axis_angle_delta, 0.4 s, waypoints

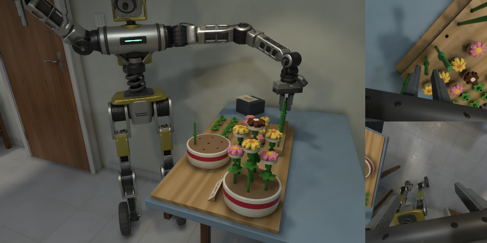R 401 -268 552, 0 0 -100, 0 -100 0, 110. L 384 615 150, 0 0 -100, -10 -99 0, 22. Base. Camera 1354 -16 572, -90 16 -40, 19 98 -4

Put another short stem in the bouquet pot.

right position: 0.0 0.0 0.0
left position: 0.0 0.0 -1.8; rotation: -0.03 -0.89 -0.46 0.1
base: 0.0 0.0 0.0
